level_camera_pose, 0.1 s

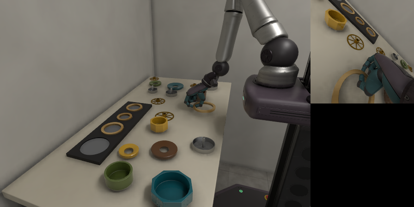R 177 466 924, 0 100 0, -97 0 24, 1, tips 18 34 106, 19 56 108, 7 44 63, -10 42 56, -22 41 52. Base. Camera 490, -2 42 91, 100 5 0
R544617481500600500403500524001t500500500i500500500m500500500r500500500l500500500 B500500500

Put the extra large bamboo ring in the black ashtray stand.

R538611477500600500403500523000t500504498i501496498m500500501l501500500
